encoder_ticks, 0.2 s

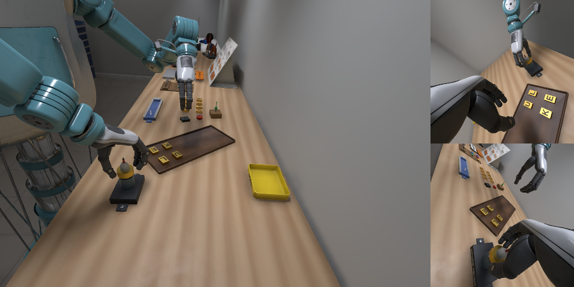R joints 111 8 -146 101 -15 -3 123, 425 -5 77, 0 1 -100, 31 95 0, 45, tips 15 17 124, 21 77 125, 4 77 125. L joints 26 45 -12 119 66 -85 -13, 429 243 170, 0 0 -100, -66 76 0, 33, tips 15 -22 125, 21 -70 125, 4 -71 125. Torso joints 387. Base. Camera 776 -279 423, -33 78 -53, 89 45 9
3316,2140,385,3195,1876,2015,3449,45,15,17,124,21,77,125,4,77,125,2344,2555,1911,3403,2801,1077,1897,33,15,-22,125,21,-70,125,4,-71,125,387,0,0,2048

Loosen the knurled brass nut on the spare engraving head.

3321,2137,407,3268,2246,1823,3255,46,15,16,124,21,77,125,4,77,125,2347,2556,1913,3405,2804,1073,1900,33,14,-22,124,21,-70,126,4,-70,125,384,0,0,2048
